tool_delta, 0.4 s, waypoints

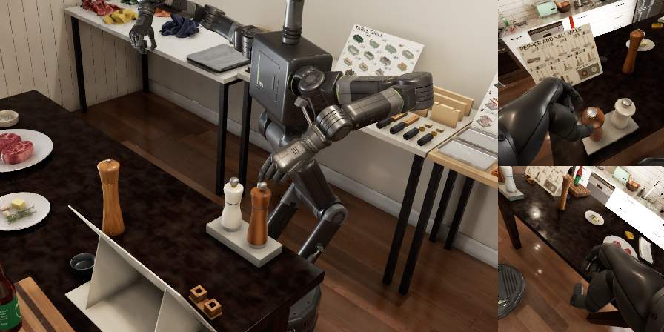R -333 754 2019, 23 97 -11, -41 0 -91, 15, tips 17 26 107, 18 68 107, 6 44 74, -10 40 66, -21 39 60. L 109 783 1243, -31 90 32, 75 2 66, 28, tips 15 -17 125, 15 -76 126, 6 -43 74, -10 -40 66, -21 -39 59. Base. Camera 1056, 3 52 85, 100 -7 0

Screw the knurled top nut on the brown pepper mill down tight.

R501500500500500500501t500500500i500500500m500500500r500500500l500500500 L486503505517547481499t500500500i500500500m500500500r500500499l500500500 B500500500
